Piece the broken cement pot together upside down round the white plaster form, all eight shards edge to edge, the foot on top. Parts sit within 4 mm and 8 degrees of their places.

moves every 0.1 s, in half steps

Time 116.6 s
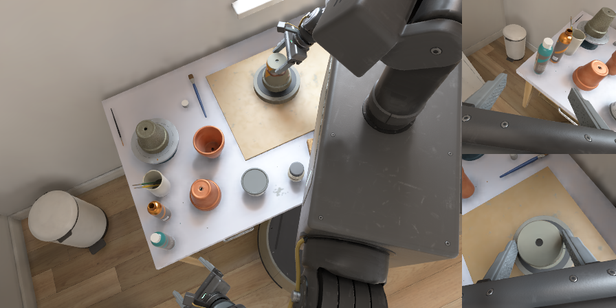C569 R510764433442581501494495600072e574654457 L442751255438561549562500578100e492678164

hold
hold
hold
R501510498
R501520498
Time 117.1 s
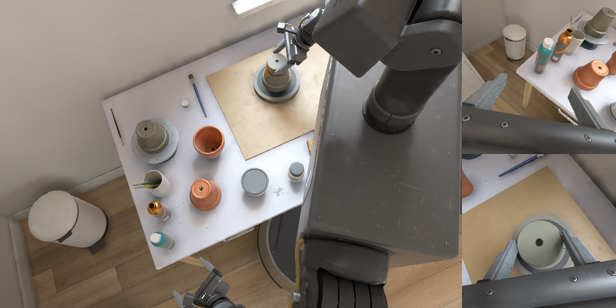C569 R510765433442581501494495600072e574655457 L442751255438561549562500578100e492678164

R500522500
R500518500
R500514500
R500512500
hold
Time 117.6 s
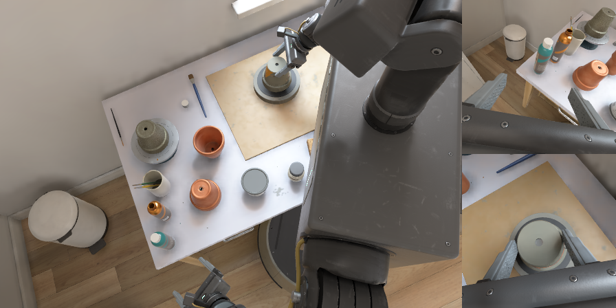C569 R510769433442581501494495600072e575659456 L442751255438561549562500578100e492678164

hold
hold
R500504500500500500528
hold
hold
hold
